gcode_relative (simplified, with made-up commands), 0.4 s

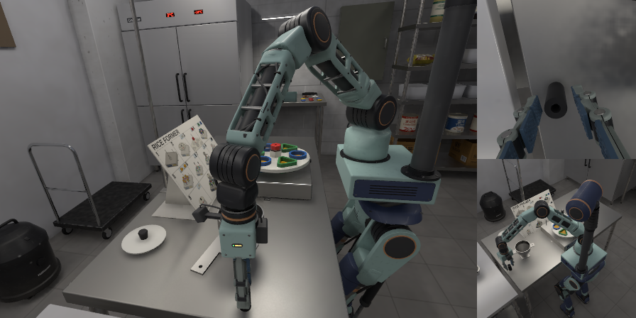R 350 471 56, 0 0 -100, 11 -99 0, 43. Base. Camera 257 839 502, 22 -90 -38, -98 -21 -6

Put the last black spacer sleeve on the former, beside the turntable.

G91 G1 X-0.2 Y0.2 Z-0.7 A0.0 B0.0 C0.0 S3.4
